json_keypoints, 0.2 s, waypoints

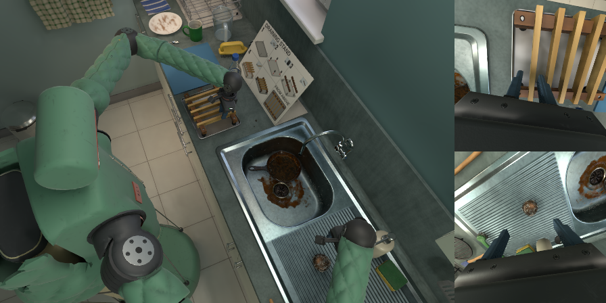R 632 -482 1088, 0 0 -100, 36 93 0, 91. L 636 274 957, -19 6 -98, 24 97 2, 30. Base. Camera 215 -485 2140, 25 42 -87, 86 -50 0
{"right": {"points": [631.9, -482.0, 1208.1, 612.3, -533.9, 1088.1, 652.2, -430.5, 1088.1]}, "left": {"points": [658.3, 266.0, 1075.0, 641.5, 297.9, 957.8, 629.6, 249.4, 956.9]}, "base": [0.0, 0.0, 0.000]}

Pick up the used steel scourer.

{"right": {"points": [631.4, -481.8, 1174.1, 612.0, -533.6, 1054.1, 651.9, -430.2, 1054.1]}, "left": {"points": [676.1, 212.2, 1068.9, 653.8, 247.0, 953.5, 639.7, 199.1, 952.6]}}
